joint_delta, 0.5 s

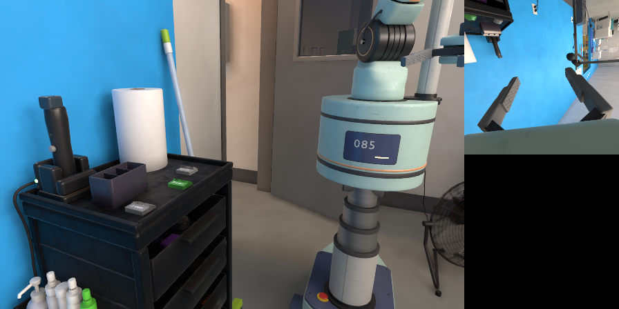R joints -31 29 7 139 -100 78 -15, 481 67 1134, 75 -63 -21, 64 77 -2, 80. Torso joints 237. Camera 1072 -26 1118, -87 -41 -28, -42 91 0

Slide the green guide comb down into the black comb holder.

R617515458381681416391476
